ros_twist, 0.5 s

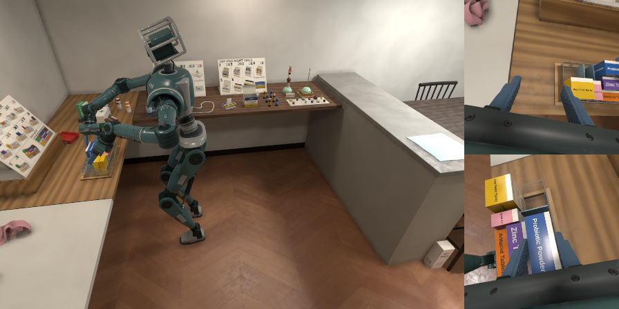R 499 100 908, 1 64 -77, 100 -2 1, 42. L 411 349 993, 63 -9 -77, -14 -99 0, 66. Base. Camera -55 1516 1776, -15 -80 -58, -98 17 1

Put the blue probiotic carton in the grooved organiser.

right_twist: {linear: {x: 0.000, y: 0.000, z: 0.000}, angular: {x: 0.00, y: 0.00, z: 0.00}}
right_gripper: {position: 0.079}
left_twist: {linear: {x: 0.000, y: 0.000, z: 0.000}, angular: {x: 0.00, y: 0.00, z: 0.00}}
left_gripper: {position: 0.066}
cmd_vel: {linear: {x: 0.000, y: 0.000}, angular: {z: 0.000}}
